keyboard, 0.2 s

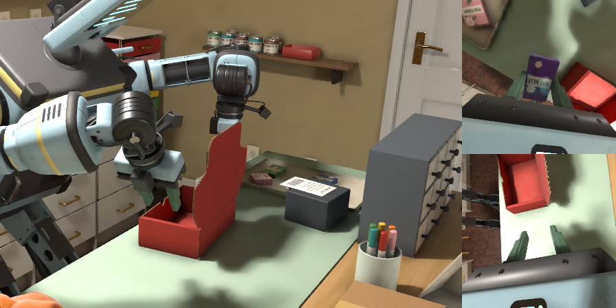R -97 459 1123, 19 85 49, 94 -1 -35, 44. L 22 518 1528, 0 100 1, -7 1 -100, 49. Base. Camera 622, 2 31 95, 100 -6 0

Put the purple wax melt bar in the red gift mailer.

L> a24 r1 s45 e7 x13
